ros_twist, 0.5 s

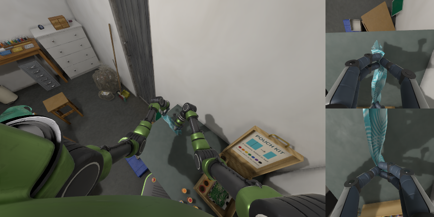R 527 -23 156, 0 -1 -100, 75 -66 0, 0, tips 0 -7 144, 12 6 145, -12 5 144. L 649 118 156, 0 0 -100, 75 -66 0, 0, tips 0 8 145, 12 -5 144, -12 -6 145. Base. Camera 106 16 1016, 56 12 -82, 22 -98 0

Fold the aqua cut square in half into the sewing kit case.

right_twist: {linear: {x: -0.101, y: 0.064, z: 0.002}, angular: {x: 0.01, y: 0.00, z: -0.25}}
right_gripper: {position: 0.000}
right_thumb: {thumb_x: 0.000, thumb_y: 0.000, thumb_z: 0.000}
right_index: {index_x: 0.000, index_y: 0.000, index_z: 0.000}
right_middle: {middle_x: 0.000, middle_y: 0.000, middle_z: 0.000}
left_twist: {linear: {x: -0.068, y: 0.033, z: 0.002}, angular: {x: 0.00, y: -0.01, z: -0.25}}
left_gripper: {position: 0.000}
left_thumb: {thumb_x: 0.000, thumb_y: 0.000, thumb_z: 0.000}
left_index: {index_x: 0.000, index_y: 0.000, index_z: 0.000}
left_middle: {middle_x: 0.000, middle_y: 0.000, middle_z: 0.000}
cmd_vel: {linear: {x: 0.000, y: 0.000}, angular: {z: 0.000}}
